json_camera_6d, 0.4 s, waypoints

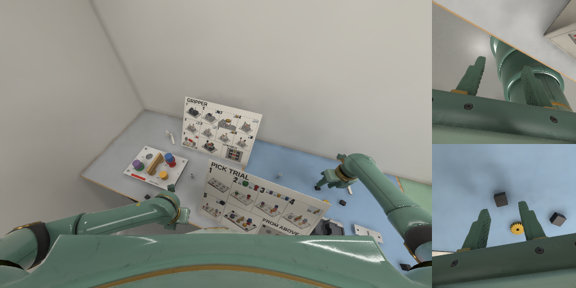R 529 200 700, -1 60 80, 100 8 -4, 42. L -152 308 584, -1 60 80, 100 6 -4, 54. Base. Head 0 53. Camera 738, 0 -60 -80
{"right": {"position": [0.529, 0.200, 0.700], "rotation": [0.090, -0.798, 0.596, 0.996, 0.081, -0.042], "gripper": 0.042}, "left": {"position": [-0.152, 0.308, 0.584], "rotation": [0.073, -0.799, 0.597, 0.997, 0.061, -0.040], "gripper": 0.054}, "base": [0.000, 0.000, 0.000], "head": [0.002, 0.926]}

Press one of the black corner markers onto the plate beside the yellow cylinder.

{"right": {"position": [0.527, 0.200, 0.703], "rotation": [0.081, -0.801, 0.593, 0.997, 0.071, -0.040], "gripper": 0.042}, "left": {"position": [-0.152, 0.308, 0.584], "rotation": [0.073, -0.799, 0.597, 0.997, 0.061, -0.040], "gripper": 0.054}, "base": [0.000, 0.000, 0.000], "head": [0.003, 0.925]}
